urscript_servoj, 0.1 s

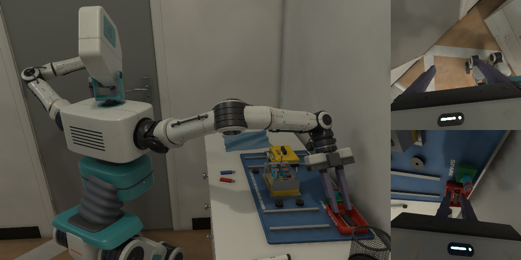R joints 25 117 -52 75 -90 80 -65, 143 -811 43, -35 -38 -86, 59 -80 12, 28. L joints -12 117 39 114 -55 100 -141, 334 338 157, 0 0 -100, 0 -100 0, 128. Torso joints 203. Base. Camera -716 -867 610, 79 50 -37, 52 -85 -6
servoj([0.4367, 2.0487, -0.9015, 1.3108, -1.5792, 1.4041, -1.1262]) # right
rq_move(199) # right
servoj([-0.2084, 2.0446, 0.6795, 1.9914, -0.9605, 1.7416, -2.4530]) # left
rq_move(0) # left
set_torso([0.203])
set_base([0.000, 0.000, 0.0000])

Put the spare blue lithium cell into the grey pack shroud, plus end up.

servoj([0.4412, 2.0762, -0.8667, 1.2989, -1.5628, 1.4336, -1.1861]) # right
